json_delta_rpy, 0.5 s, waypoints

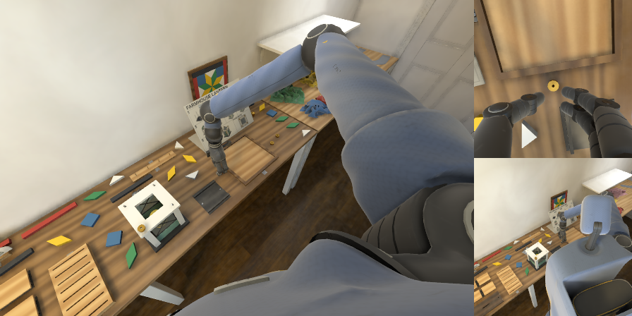R 742 -199 61, 0 -1 -100, -99 -13 0, 29, tips 0 -27 177, 15 25 178, -15 25 178. Base. Camera 128 -37 900, 58 -26 -77, -40 -91 0

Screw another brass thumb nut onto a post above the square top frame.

{"arm": {"position": {"x": 4.8, "y": -12.4, "z": -37.5}, "rotation": {"roll": 0.3, "pitch": 0.5, "yaw": 0.5}, "thumb": {"thumb_x": 0.0, "thumb_y": 0.5, "thumb_z": -0.5}, "index": {"index_x": 0.0, "index_y": 0.1, "index_z": 0.0}, "middle": {"middle_x": 0.0, "middle_y": 0.3, "middle_z": 0.5}}}
